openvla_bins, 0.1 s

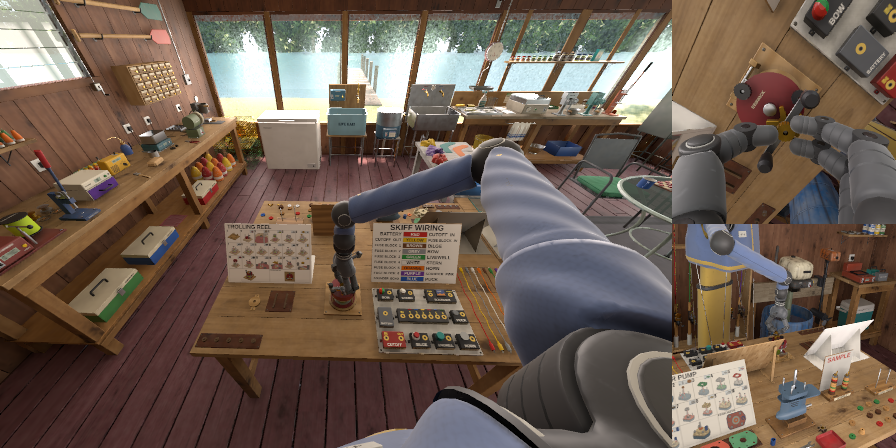R 30 256 939, 1 78 63, 51 54 -67, 13, tips 0 -18 158, 15 16 159, -15 18 161. Base. Camera 936, 0 -77 -63

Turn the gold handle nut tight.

129 128 128 128 156 151 0 128 129 127 128 127 128 128 127 128 128 128 128
